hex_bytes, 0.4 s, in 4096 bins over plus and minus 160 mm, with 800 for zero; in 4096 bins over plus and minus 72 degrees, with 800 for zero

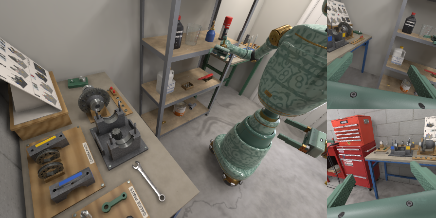R 438 431 1069, -50 7 -86, -86 -11 49, 110. L 551 432 404, -73 7 68, 68 -1 73, 110. Base. Camera 1501, 8 68 73, 99 -11 0

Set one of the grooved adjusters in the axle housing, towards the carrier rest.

8027FD8078008008000007FD7FA7FC800800800000975B9B8DC
